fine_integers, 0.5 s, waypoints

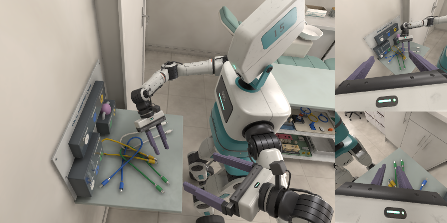R 394 112 147, -39 56 -73, 83 56 -2, 40. L 310 369 442, 62 -61 -49, -73 -68 -8, 128. Base. Camera 481 648 996, -11 -66 -74, -99 6 10
39422,11177,14676,-11553,-21451,-4252,3999,31035,36941,44214,22265,-10357,13523,12800,0,0,0

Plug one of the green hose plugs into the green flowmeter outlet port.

38190,18334,5024,-10282,-23327,-3364,3999,31033,36960,44212,22248,-10353,13528,12800,-25,1,-1
